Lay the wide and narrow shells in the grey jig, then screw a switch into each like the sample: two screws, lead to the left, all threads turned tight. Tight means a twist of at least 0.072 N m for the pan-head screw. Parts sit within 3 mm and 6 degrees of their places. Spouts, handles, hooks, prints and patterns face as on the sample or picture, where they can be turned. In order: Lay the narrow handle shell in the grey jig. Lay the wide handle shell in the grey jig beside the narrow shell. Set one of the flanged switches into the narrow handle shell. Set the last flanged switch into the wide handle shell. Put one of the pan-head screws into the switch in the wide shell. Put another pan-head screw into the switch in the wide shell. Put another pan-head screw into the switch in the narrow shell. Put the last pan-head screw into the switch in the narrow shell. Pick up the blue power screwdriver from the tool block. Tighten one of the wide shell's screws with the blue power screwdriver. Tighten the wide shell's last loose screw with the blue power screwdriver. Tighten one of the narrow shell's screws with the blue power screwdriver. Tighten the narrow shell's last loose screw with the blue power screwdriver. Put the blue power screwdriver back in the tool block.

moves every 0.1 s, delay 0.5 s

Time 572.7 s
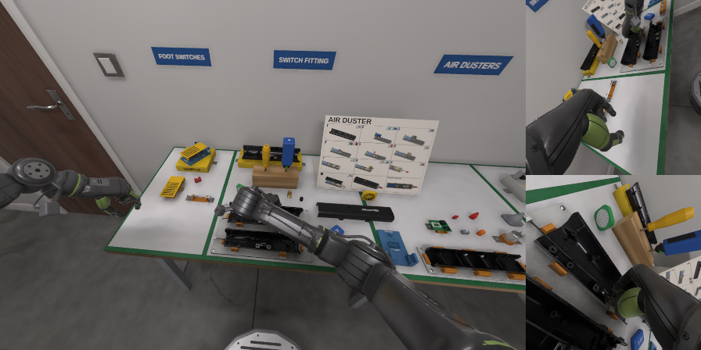C545 R505649345537592485509512599000t515539624i516557626m506544574r490540566l479539559e552607288 L397622338500600500418500442018t515476624i515430625m506457574r490460566l478461560e367560253

R501494499
R502489499501500501500
R504485500502500504500
R507483502504501507500t500501500
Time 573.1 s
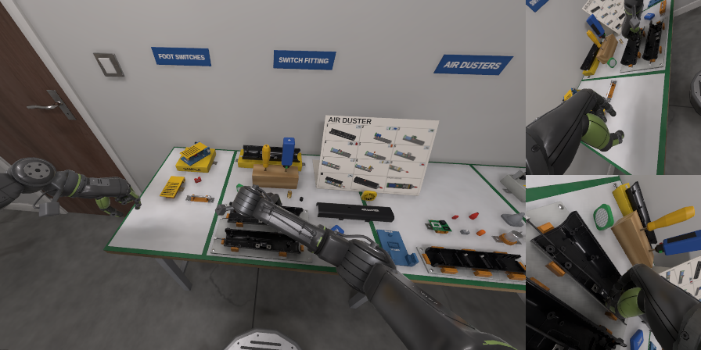C545 R505649345537592485509512599000t515537625i516557625m506544574r490540566l479539559e552606289 L397622338500600500418500442018t515476624i515430625m506457574r490460566l478461560e367560253

R509481503506501510500
R510480504507501512500
R510480504507501511500
R508483503506501509500
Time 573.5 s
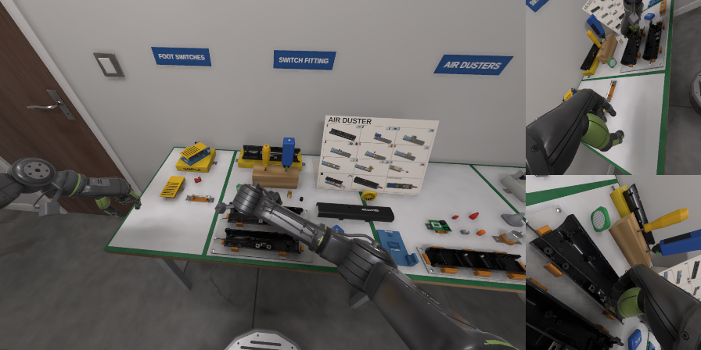C545 R506647345535592486509511599000t515537625i516557625m506544574r490540566l479539559e553606289 L397622338500600500418500442018t515476624i515430625m506457574r490460566l478461560e367560253

R505490501504500506500
hold
hold
hold
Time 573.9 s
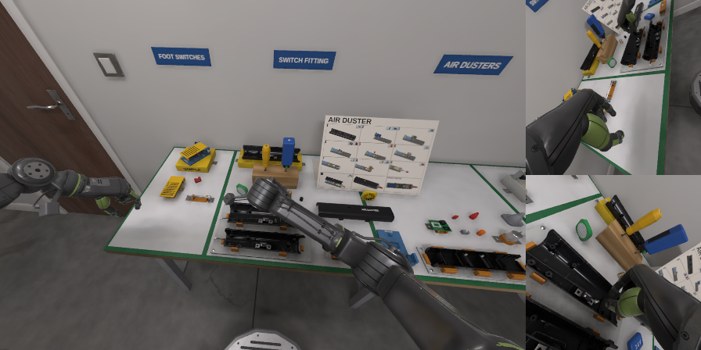C545 R508639348521598494509504599000t515537625i516557625m506544574r490540566l479539559e560607288 L397622338500600500418500442018t515476624i515430625m506457574r490460566l478461560e367560254

R501501499499493503500t500496499i499504500
R502504499498486505500
R504505499497483506500t500496500
R503505499497483507500
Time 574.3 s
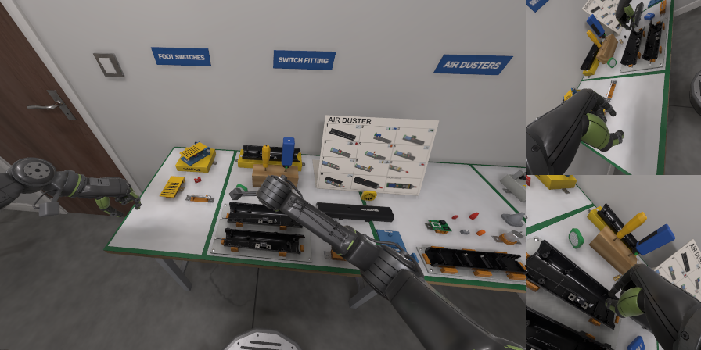C545 R510636349514599499509500600000t515537625i516557625m506544574r490540566l479539559e565608286 L397622338500600500418500442018t515476624i515430625m506457574r490460566l478461560e367561254

R502505499497483507500e519497496
R502506499497483506500
R503505500498483506500
R503505500498483507500
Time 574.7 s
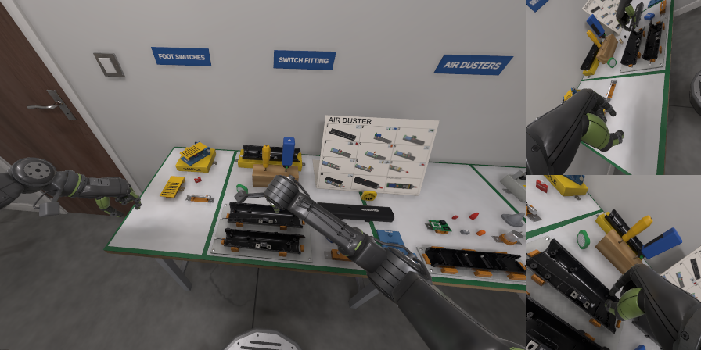C545 R510637349510599499499502600002t515535624i516559625m506544574r490540566l479539559e569608285 L397622338501600500418500442018t515476624i515430625m506457574r490460566l478461560e367561254

R503505500497483507500
R503505499497483507500
R502505500497483507500
R502505500497483506500
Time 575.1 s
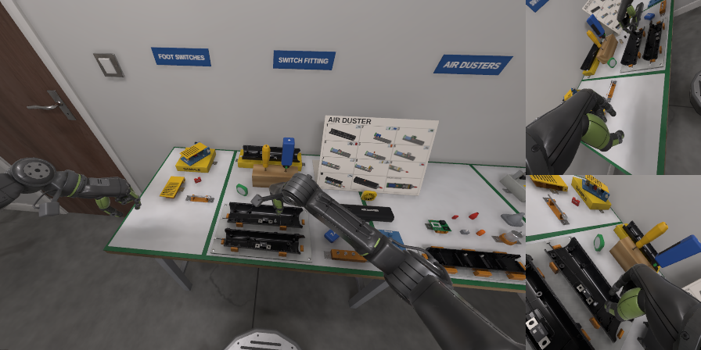C545 R510640348501600495470505595004t515533624i516560625m506544574r490540566l479539559e576608283 L397622338500600500418500442018t515476624i515430625m506457574r490460566l478461560e366561254

R502505500498483506500
R502506500498483507500
R502505499497483506500
R502504499497485505500
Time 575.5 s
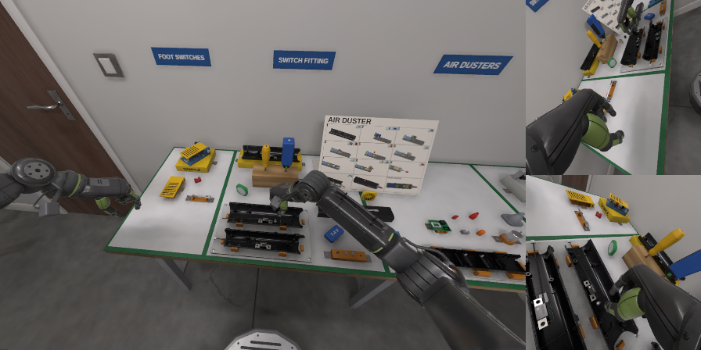C545 R510643348492599489446505584004t515533624i516560625m506544574r490540566l479539559e582606281 L397622338500600500418500442018t515476624i515430625m506457574r490460566l478461560e366561254

R502502499499491504500
R501500499
hold
hold
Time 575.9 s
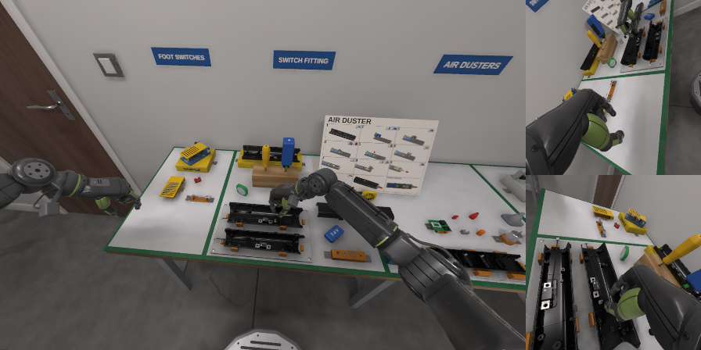C545 R511646349487598482426502567004t515533624i516560625m506544574r490540566l479539559e583605283 L396622338500600500418500442018t515476624i515430625m506457574r490460566l478461560e366561254

R499503495
R497506491
R498508492
R499507496
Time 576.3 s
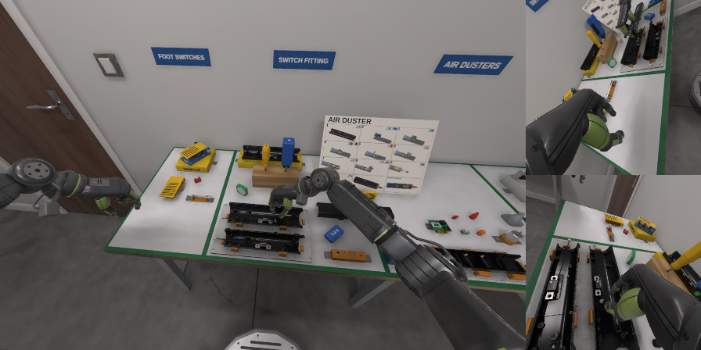C545 R511646348484597479419499558004t515533624i516560625m506544574r490540566l479539559e582604284 L396622338500600500418500442018t515476624i515430625m506457574r490460566l478461560e366560253

R500507499
R500507499
R501504499
R501501499
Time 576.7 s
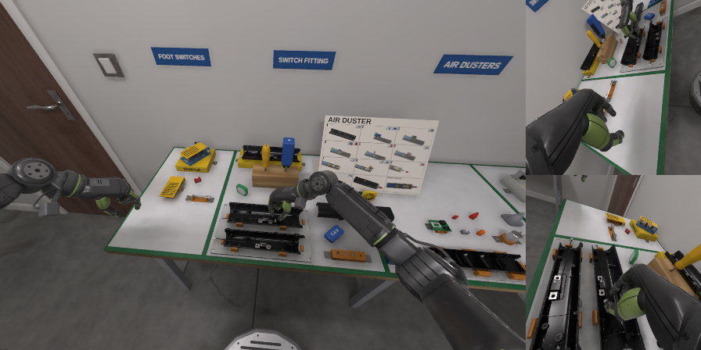C545 R510648346485597479419499558004t515533624i516560625m506544574r490540566l479539559e582605283 L396622338500600500418500442018t515476624i515430625m506457574r490460566l478461560e366560253

hold
hold
Rt500506500i500496500
hold
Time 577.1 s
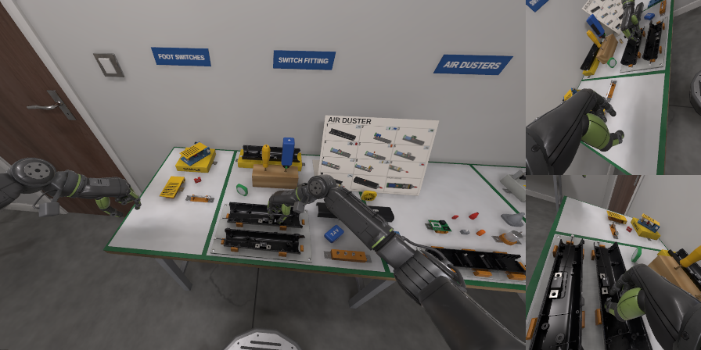C545 R509651346484597479419499558004t515533624i516560625m506544574r490540566l479539559e581606282 L396622338500600500418500442018t515476624i515430625m506457574r490460566l478461560e366561254

R501499498t500506500i500495500
Rt500505500i500499500
Rt500505500
Rt500504498i501492498m500500499r500500499
Rt501506497i502489497m500500497r500500497l500500498
hold
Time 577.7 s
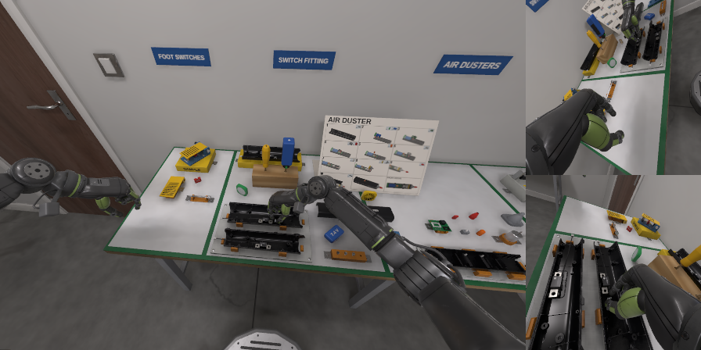C545 R509652346484597479419499558000t515537625i516559626m506544574r490540566l479539559e581606282 L397622338500600500418500442018t515476624i515430625m506457574r490460566l478461560e366561253

Rm500500497r500500497l501500497
Rt500504499m500500497r500500497
Rm500500497r500500497l501501498
Rm500500497r500500497l500500498
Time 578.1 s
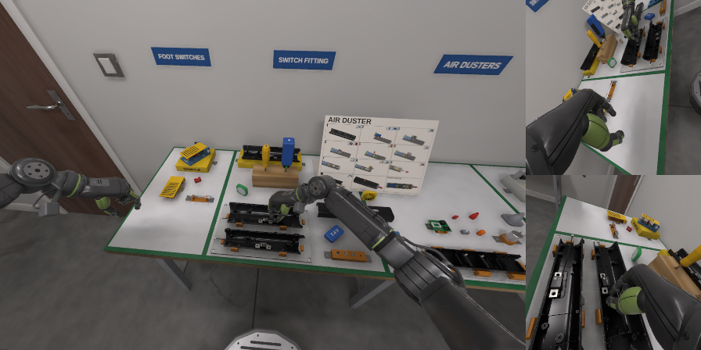C545 R510652346484597479419499558000t515543624i516559626m506544574r490540566l479539559e581606282 L397622338500600500418500442018t515476624i515430625m506457574r490460566l478461560e366560253

hold
Rt501504499m500500497r500501498l500501498
hold
hold
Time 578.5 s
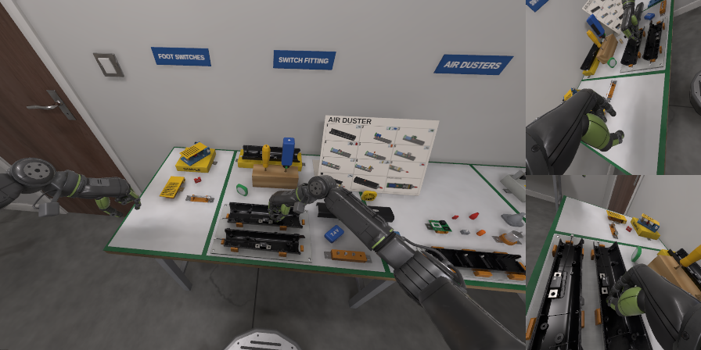C545 R510652346484597479419499558000t515543623i516558626m506544570r490540562l479540556e581606282 L397622338500600500418500442018t515476624i515430625m506457574r490460566l478461560e366560253

hold
hold
hold
hold
